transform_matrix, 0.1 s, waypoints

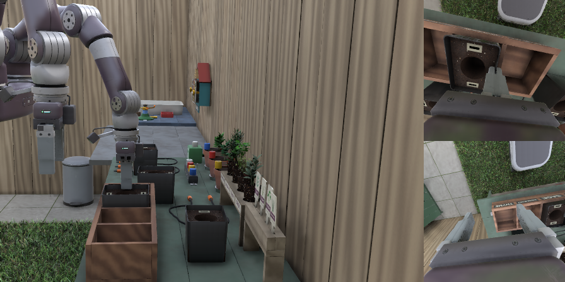R 273 -448 262, 0 1 -100, 0 100 1, 94. L 411 -144 124, 2 -5 -100, 1 100 -5, 3. Base. Camera 454 -1405 495, 15 97 -19, 99 -14 4
right matrix: -1.000 0.000 -0.005 0.273 0.000 1.000 0.010 -0.448 0.005 0.010 -1.000 0.262; gripper: 0.094
left matrix: -1.000 0.007 0.020 0.411 0.006 0.999 -0.049 -0.144 -0.020 -0.049 -0.999 0.124; gripper: 0.003
base: 0.000 0.000 0.000

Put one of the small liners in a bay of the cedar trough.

right matrix: -1.000 0.000 -0.001 0.273 0.000 1.000 -0.001 -0.447 0.001 -0.001 -1.000 0.263
left matrix: -1.000 0.007 0.020 0.412 0.006 0.998 -0.055 -0.144 -0.021 -0.055 -0.998 0.119; gripper: 0.004
